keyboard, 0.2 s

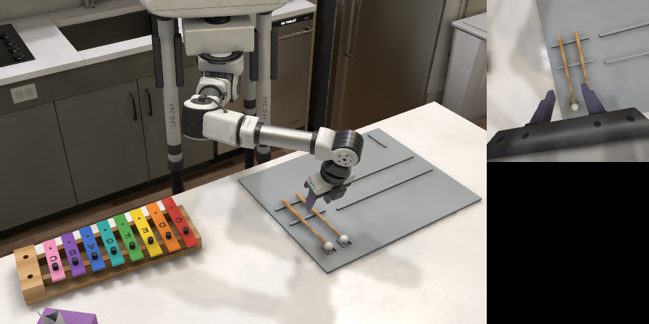R 188 913 1086, -19 94 29, 86 1 51, 50. Base. Camera 1041, 0 59 81, 100 0 0

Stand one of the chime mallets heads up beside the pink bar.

> a5 f12 w8 i3 j2 x12
